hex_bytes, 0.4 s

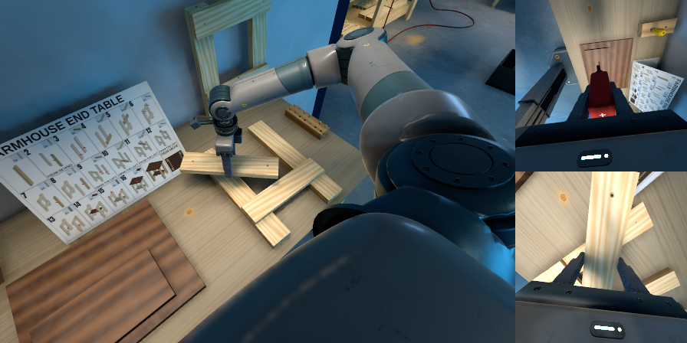R -91 683 521, -1 100 0, 6 0 100, 77. L -569 290 -32, 23 95 21, -68 0 74, 42. Base. Head -42 54. Camera 799, 0 81 58, 100 0 0

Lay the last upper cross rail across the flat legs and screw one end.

639B8183A8117F823F7AF7FC7FF800800800800C0C800800800800800
